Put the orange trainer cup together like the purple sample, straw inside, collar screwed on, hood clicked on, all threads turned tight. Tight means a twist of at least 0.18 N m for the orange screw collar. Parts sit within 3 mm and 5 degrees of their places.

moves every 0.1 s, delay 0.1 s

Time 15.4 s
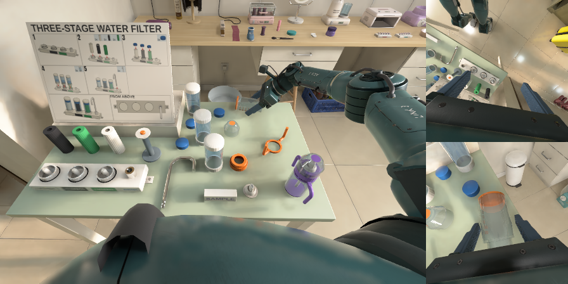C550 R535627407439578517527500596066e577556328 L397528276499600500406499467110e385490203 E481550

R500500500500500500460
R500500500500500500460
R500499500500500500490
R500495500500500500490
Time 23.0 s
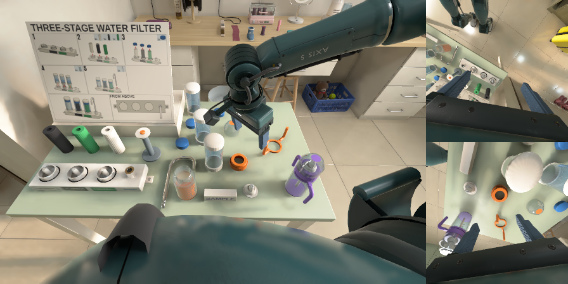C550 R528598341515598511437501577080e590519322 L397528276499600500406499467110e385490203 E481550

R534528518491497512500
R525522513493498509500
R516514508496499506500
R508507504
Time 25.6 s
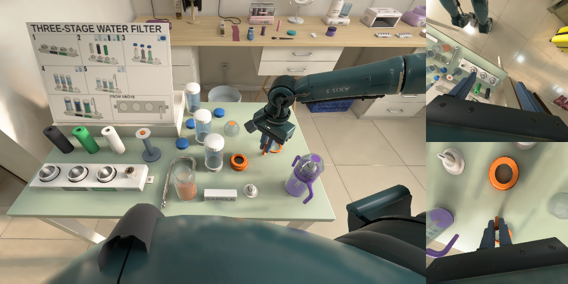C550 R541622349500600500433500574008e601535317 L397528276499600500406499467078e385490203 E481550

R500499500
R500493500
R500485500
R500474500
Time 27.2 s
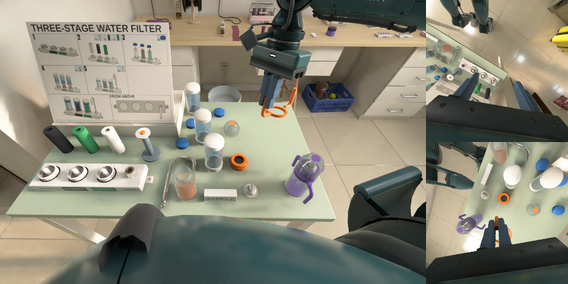C550 R525571342487595472442515580008e595520319 L398528276501600502406502467076e384492202 E481550

R448477480473513512500e476501515 L521507509515504485500
R448476481473513512500e478506514 L526507510518504481500
R449476482473513511500e479509513 L529507512520505478500
R449476483473513511500e482512511 L530507512521505477500
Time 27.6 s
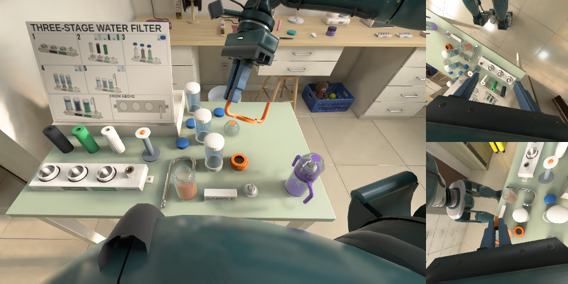C550 R502561333464572441453540578008e584521325 L408531280525593525408531477076e375509197 E481550

R448475483473513512500e484515510 L529507511522505477500
R448474484473513512500e485517509 L529505511522505478500
R449474485473513511500e486518508 L528504511521505478500
R450475486473513511500e486519507 L528504510521505478500
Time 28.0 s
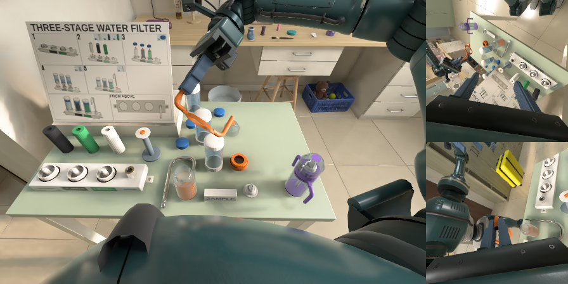C550 R479549325442536427458563565008e576528330 L421534285556567549423564500076e369542199 E481550

R450475486473513512500 L527504509521505478500
R451475487473513511500 L526503510519505480500
R456477489475513510500 L526503511516504483500
R467484492482510508500 L527505514510502489500
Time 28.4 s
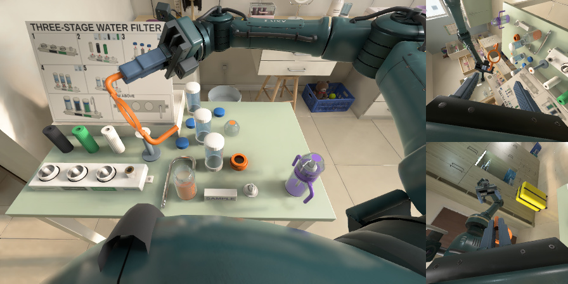C550 R458538319426496433456579543008e569539332 L432536290576529559447580528076e376571203 E481550

R479490495489506505500 L526505515505501495500
R491495498494503502500 L520504513
R498499499 L512503509
L505502504
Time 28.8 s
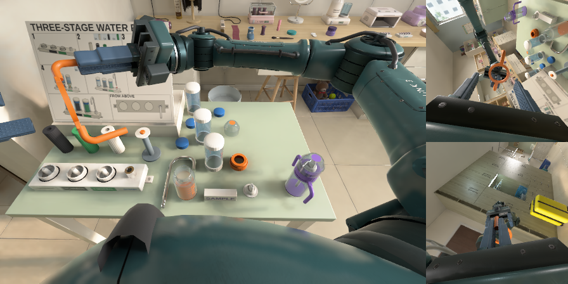C550 R450533317422481441454582534008e566543332 L442538296578519559454582534076e374570207 E481550

hold
hold
hold
L503501505499501500500
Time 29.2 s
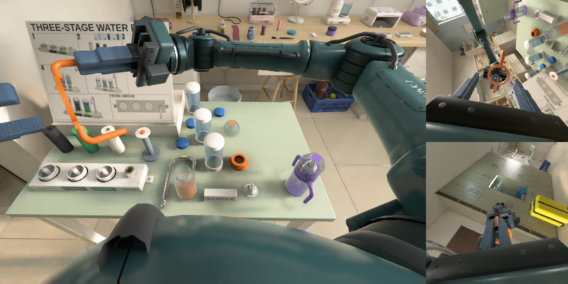C550 R450534317422481441454582534008e566543332 L443538297578520559454582534076e374570208 E481550

L507503510498503500500
L512505514497503500500
L514505514497503500500
L512503511
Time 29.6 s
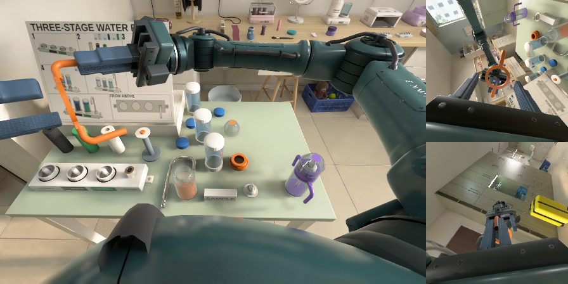C550 R450534317422481441454582534008e566543332 L448540302581522555455583533076e373568216 E481550

L508502506
L504501502
hold
hold
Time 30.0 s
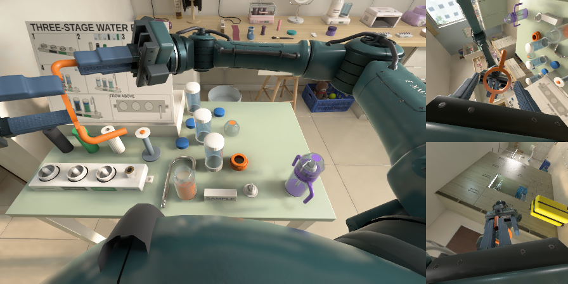C550 R450534317422481441454582534008e566543332 L450541304581522555455583533076e373569219 E481550

L500500500500500500460
L500500500500500500460
L500500500500500500460
L500500500500500500460
L500500500500500500460
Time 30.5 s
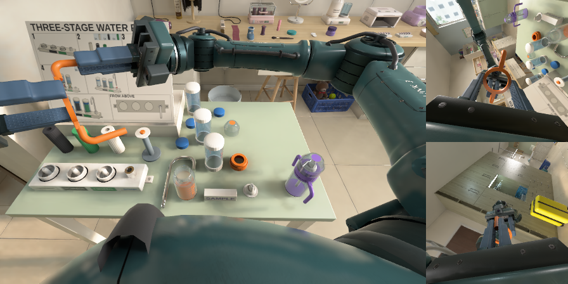C550 R450534317422481441454582534008e566543332 L450541304581522555455583533057e373569219 E481550

L500500500500500500490
L500500500500500500490
L500500500500500500490
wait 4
R500500500500500500538
hold
hold
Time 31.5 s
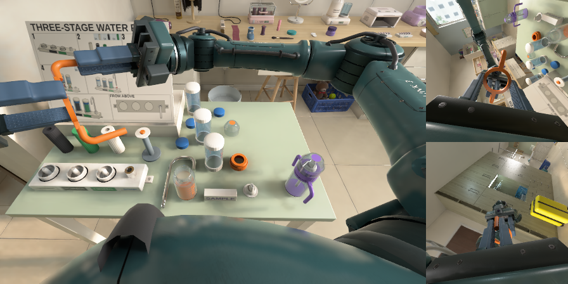C550 R450534317422481441454582534019e566543332 L450541304581522555455583533056e373569219 E481550

hold
hold
hold
hold
